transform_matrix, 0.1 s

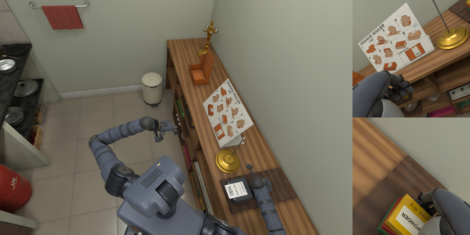R 488 -423 40, 0 0 -100, 67 -74 0, 54, tips 16 13 125, 21 82 125, 4 82 125, -12 81 121, -27 80 110. L 458 189 202, 8 -6 -99, -78 62 -10, 69, tips 15 -5 124, 21 -89 126, 4 -90 125, -13 -90 122, -27 -91 108. Base. Camera -83 -55 1186, 56 22 -80, 44 -89 7
right matrix: 0.740 0.672 -0.001 0.488 0.672 -0.740 0.001 -0.423 0.000 -0.002 -1.000 0.040; gripper: 0.054; thumb: 0.016 0.013 0.125; index: 0.021 0.082 0.125; middle: 0.004 0.082 0.125; ring: -0.012 0.081 0.121; little: -0.027 0.080 0.110
left matrix: -0.619 -0.781 0.080 0.458 -0.786 0.616 -0.062 0.189 -0.001 -0.101 -0.995 0.202; gripper: 0.069; thumb: 0.015 -0.005 0.124; index: 0.021 -0.089 0.126; middle: 0.004 -0.090 0.125; ring: -0.013 -0.090 0.122; little: -0.027 -0.091 0.108
base: 0.000 0.000 0.000

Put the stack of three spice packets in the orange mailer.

right matrix: 0.740 0.672 -0.001 0.488 0.672 -0.740 0.001 -0.423 0.000 -0.002 -1.000 0.077; gripper: 0.038; thumb: 0.015 0.024 0.123; index: 0.021 0.075 0.125; middle: 0.004 0.078 0.124; ring: -0.012 0.079 0.121; little: -0.028 0.078 0.110
left matrix: -0.620 -0.781 0.079 0.457 -0.785 0.617 -0.062 0.190 -0.001 -0.100 -0.995 0.202; gripper: 0.070; thumb: 0.015 -0.004 0.124; middle: 0.004 -0.089 0.125; ring: -0.013 -0.089 0.122; little: -0.027 -0.091 0.109
